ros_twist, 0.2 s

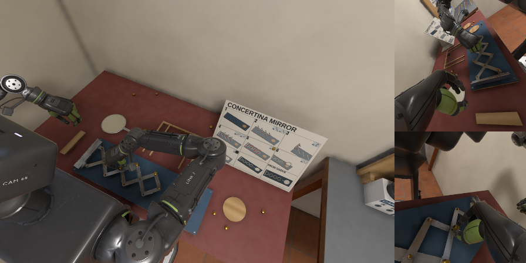R 236 103 53, -2 3 -100, -59 81 4, 3, tips 15 33 125, 16 57 127, 6 45 65, -10 43 57, -22 41 52. L 294 360 159, 1 0 -100, -35 94 -1, 22, tips 15 -29 124, 24 -65 125, 6 -66 125, -10 -40 66, -22 -39 60. Base. Camera 77 -300 838, 52 18 -84, 41 -91 6

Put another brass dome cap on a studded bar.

right_twist: {linear: {x: 0.001, y: 0.002, z: -0.015}, angular: {x: 0.00, y: 0.00, z: 0.00}}
right_gripper: {position: 0.000}
right_thumb: {thumb_x: 0.000, thumb_y: 0.000, thumb_z: 0.000}
right_index: {index_x: 0.000, index_y: 0.000, index_z: 0.000}
right_middle: {middle_x: 0.000, middle_y: 0.000, middle_z: 0.000}
right_ring: {ring_x: 0.000, ring_y: 0.000, ring_z: 0.000}
right_little: {little_x: 0.000, little_y: 0.000, little_z: 0.000}
left_twist: {linear: {x: 0.000, y: 0.000, z: 0.000}, angular: {x: 0.00, y: 0.00, z: 0.00}}
left_gripper: {position: 0.022}
left_thumb: {thumb_x: 0.000, thumb_y: 0.000, thumb_z: 0.000}
left_index: {index_x: 0.000, index_y: 0.000, index_z: 0.000}
left_middle: {middle_x: 0.000, middle_y: 0.000, middle_z: 0.000}
left_ring: {ring_x: 0.000, ring_y: 0.000, ring_z: 0.000}
left_little: {little_x: 0.000, little_y: 0.000, little_z: 0.000}
cmd_vel: {linear: {x: 0.000, y: 0.000}, angular: {z: 0.00}}
